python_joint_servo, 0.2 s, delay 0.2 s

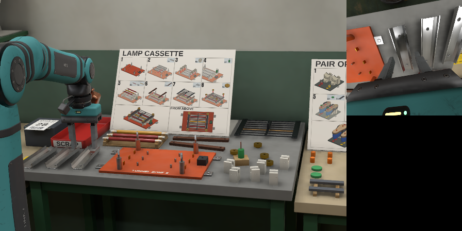R joints -26 -2 108 0 74 3, 566 246 53, 0 0 -100, -39 92 0, 54. Camera -598 -880 598, 79 54 -28, 55 -83 -4
arm.servo_j([-0.453, -0.042, 1.892, -0.001, 1.293, 0.054])
arm.gripper.move(0.054)

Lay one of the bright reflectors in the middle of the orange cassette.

arm.servo_j([-0.452, -0.037, 1.906, -0.001, 1.274, 0.052])
